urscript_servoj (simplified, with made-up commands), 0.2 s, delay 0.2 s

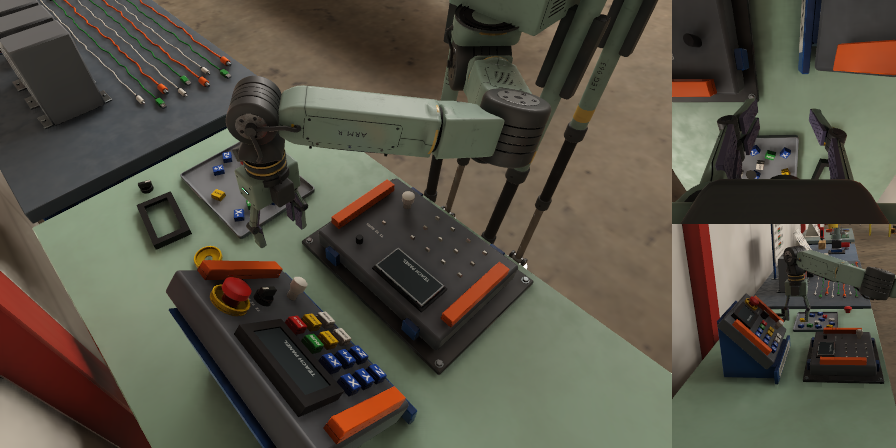R joints -45 106 82 87 74 98 48, 775 0 110, 1 0 -100, 100 -3 1, 66. Torso joints 573. Base. Camera 1017 447 716, -41 -49 -77, -74 67 -3
servoj([-0.7935, 1.8523, 1.4383, 1.5168, 1.2962, 1.7056, 0.8411])
rq_move(116)
set_torso([0.573])
set_base([0.000, 0.000, 0.0000])

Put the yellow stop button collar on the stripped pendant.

servoj([-0.7947, 1.8524, 1.4374, 1.5184, 1.2960, 1.7051, 0.8410])
set_base([0.034, -0.061, -0.0007])
